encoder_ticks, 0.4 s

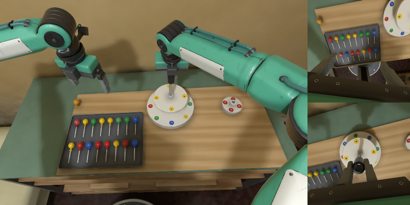R joints 115 17 -115 80 108 -69 43, 695 -42 253, 21 6 -98, 27 -96 0, 27. L joints 112 44 -91 109 109 -98 66, 519 188 325, 0 0 -100, 0 -100 0, 110. Torso joints 608. Base. Camera 246 -153 763, 51 22 -83, 31 -95 -7
3356,2236,742,2962,3277,1265,2532,27,3318,2550,1012,3291,3291,934,2803,110,608,0,0,2048

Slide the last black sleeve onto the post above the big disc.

3351,2238,740,2967,3270,1272,2537,0,3318,2550,1012,3291,3291,934,2803,110,608,0,0,2048
